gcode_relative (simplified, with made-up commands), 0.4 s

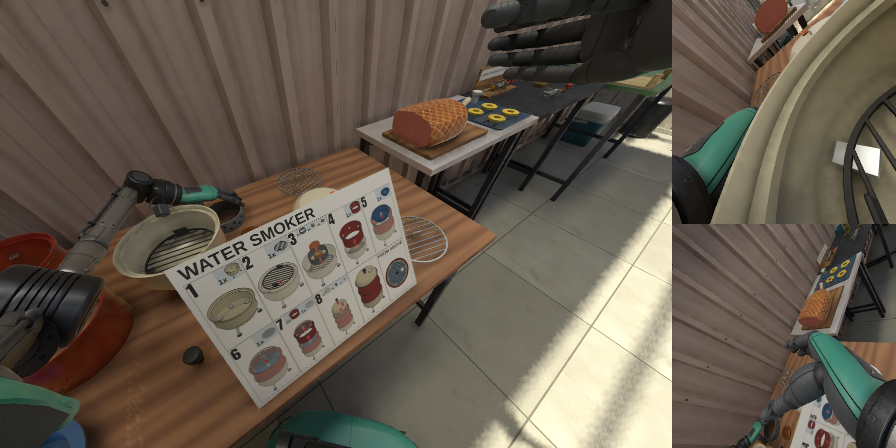R 489 -100 482, 39 91 -16, 89 -41 -18, 96, tips 15 -12 123, 21 106 124, 4 106 125, -13 107 122, -28 104 102. L 612 469 26, 14 -11 -98, -75 64 -18, 96, tips 16 15 121, 22 -114 120, 3 -111 124, -13 -107 121, -27 -100 105. Base. Head 10 36. Camera 163 14 508, 68 14 -72, 16 -99 -3

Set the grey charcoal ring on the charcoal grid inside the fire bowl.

T2 G91 G1 X-0.8 Y-0.4 Z13.2
T2 M100 (thumb) -3.0 0.8 0.0
T2 M100 (index) -0.1 1.0 0.0
